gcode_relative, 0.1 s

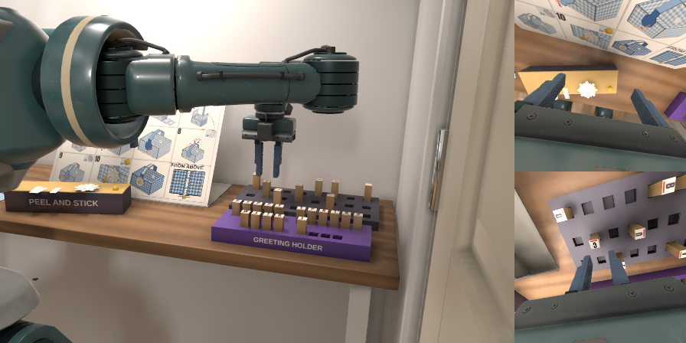R 439 -369 87, 0 0 -100, -2 -100 0, 28. L 356 -26 148, -1 0 -100, 0 -100 0, 110. Base. Camera -530 -570 353, 94 22 -26, 23 -97 3

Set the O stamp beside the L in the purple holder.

T1 G91 G1 X20.8 Y11.9 Z-1.6
